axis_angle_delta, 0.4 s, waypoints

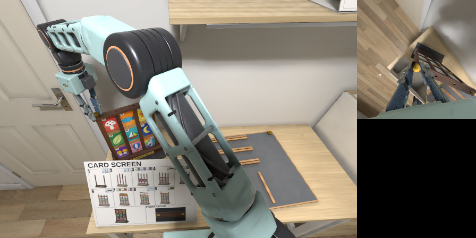R 490 423 374, 0 0 -100, 89 -45 0, 23. Base. Camera 0 130 830, 69 -4 -72, -5 -100 0

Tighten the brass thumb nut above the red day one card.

position: 0.0 0.0 -0.1; rotation: 0.06 0.06 1.00 8.5; gripper: 3.7
base: 0.0 0.0 0.0
